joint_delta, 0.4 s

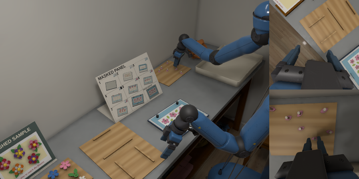R joints 52 40 57 6 -86 -26, 487 -692 54, 20 -9 -98, -42 -91 0, 22. L joints 7 15 121 2 -111 -3, 547 262 182, 42 2 -91, 5 -100 0, 94. Torso joints 658. Base. Camera 536 1093 1107, 13 -80 -59, -99 -12 -4

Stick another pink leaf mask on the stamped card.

R498502453491544523500 B500500500
